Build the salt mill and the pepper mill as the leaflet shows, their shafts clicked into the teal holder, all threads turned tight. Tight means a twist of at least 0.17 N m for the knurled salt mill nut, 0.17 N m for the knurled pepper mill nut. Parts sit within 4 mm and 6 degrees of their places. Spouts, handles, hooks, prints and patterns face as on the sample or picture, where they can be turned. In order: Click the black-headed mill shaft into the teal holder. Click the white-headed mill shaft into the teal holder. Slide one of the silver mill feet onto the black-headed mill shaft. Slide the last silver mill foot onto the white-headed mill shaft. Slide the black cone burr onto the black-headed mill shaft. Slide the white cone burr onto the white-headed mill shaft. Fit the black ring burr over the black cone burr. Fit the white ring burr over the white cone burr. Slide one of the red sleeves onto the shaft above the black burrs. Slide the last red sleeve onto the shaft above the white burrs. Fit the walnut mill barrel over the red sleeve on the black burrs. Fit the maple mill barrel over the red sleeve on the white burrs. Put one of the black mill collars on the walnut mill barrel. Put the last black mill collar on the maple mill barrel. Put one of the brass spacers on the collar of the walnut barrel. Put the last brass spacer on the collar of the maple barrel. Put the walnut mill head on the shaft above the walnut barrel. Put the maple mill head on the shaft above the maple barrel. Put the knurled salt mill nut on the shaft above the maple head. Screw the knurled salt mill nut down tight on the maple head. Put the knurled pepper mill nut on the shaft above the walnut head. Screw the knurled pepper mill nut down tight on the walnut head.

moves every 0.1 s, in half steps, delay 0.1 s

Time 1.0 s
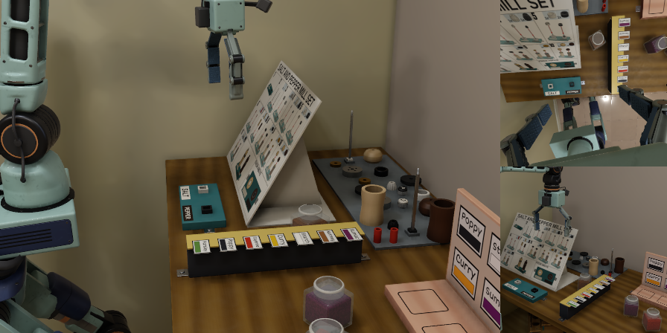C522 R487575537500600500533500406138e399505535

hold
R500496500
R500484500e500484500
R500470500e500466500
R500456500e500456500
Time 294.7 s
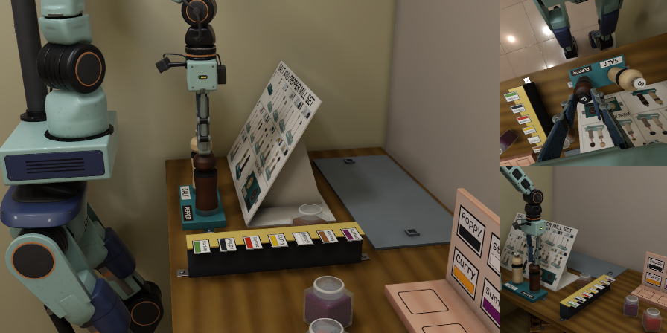C522 R474606552500600500487500599033e410476557

hold
hold
hold
R500500500500460500500
R500500500500420500500
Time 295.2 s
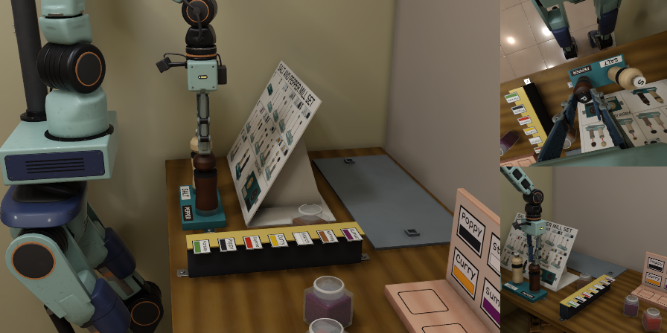C522 R475606552500600500488500599033e410476557

R500500500500400500500
R500500500500394500500e498500498
R500500500500388502500
R500500500500388502500
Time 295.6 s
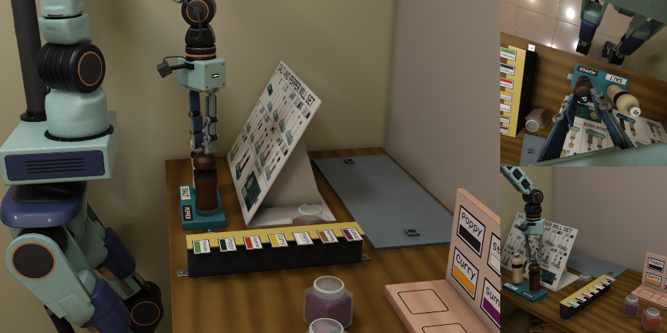C522 R475606552501600499428501569033e410476556

R500500500502390502500
R500500500502390502500
R500498500500388500500e496502488
R500498500500386500500
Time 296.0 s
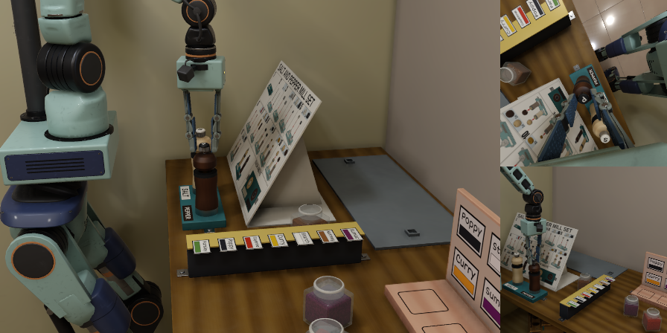C522 R474606552500600500400500494033e410476555

R500500498500388500500
R500500500500388502500
R500500500500388502500
R500500500500388502500
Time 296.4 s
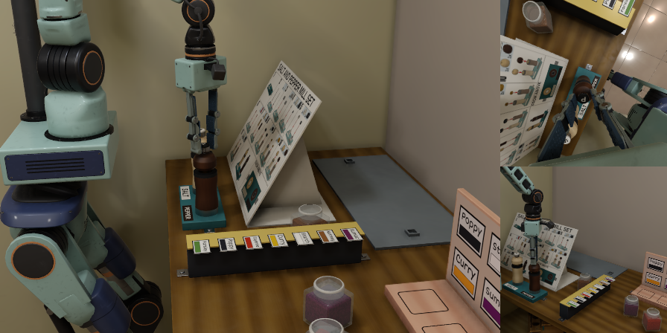C522 R474605552501600500437500422033e409476550

R500500498500388500500
R502498500500388500500
R500498500498390502500
R502500500498390502500
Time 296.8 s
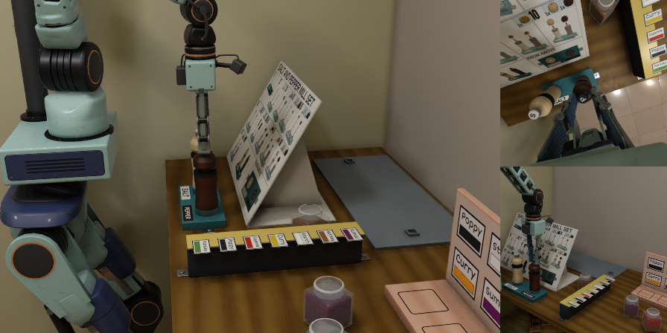C522 R474605552501600500517500401033e408480532

R502500500500390502500
R500500498500388502500
R500500498500388500500
R500500500500390500500
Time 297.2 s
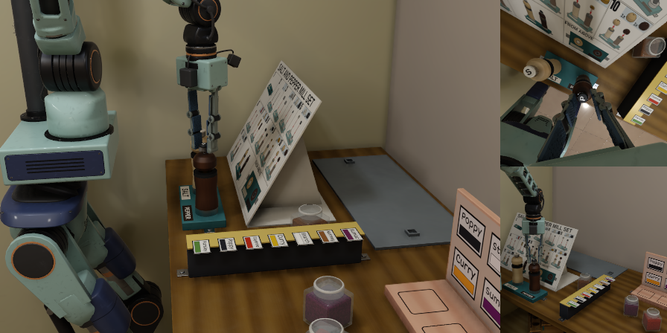C522 R475605552500600500589500455033e411492509

R500500500498388502500
R500500500498390502500
R500500502500390502500
R500500500500390502500
